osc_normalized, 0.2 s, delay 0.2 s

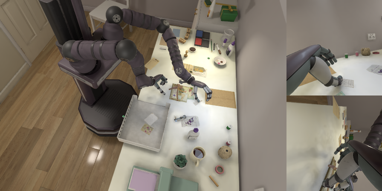R 513 124 30, 68 23 -69, -33 95 0, 65, tips 15 -13 139, 15 97 141, 7 35 80, -9 32 70, -22 31 63. L 794 162 32, 62 -50 -60, -76 -19 -63, 49, tips 15 -11 139, 21 -75 141, 4 -75 141, -12 -75 136, -28 -77 121. Camera 786 -651 1131, -28 48 -83, 86 52 0

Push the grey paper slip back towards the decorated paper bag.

[0.000, 0.000, 0.000, 0.000, 0.000, 0.000, -0.13, 0.000, 0.000, 0.000, 0.000, 0.000, 0.000, 0.000, 0.000, 0.000, 0.000, 0.000, 0.000, 0.000, 0.000, 0.000, 0.030, -0.088, 0.001, 0.005, -0.012, -0.142, 0.03, 0.000, 0.000, 0.000, 0.000, 0.000, 0.000, 0.000, 0.000, 0.000, 0.000, 0.000, 0.000, 0.000, 0.000, 0.000]
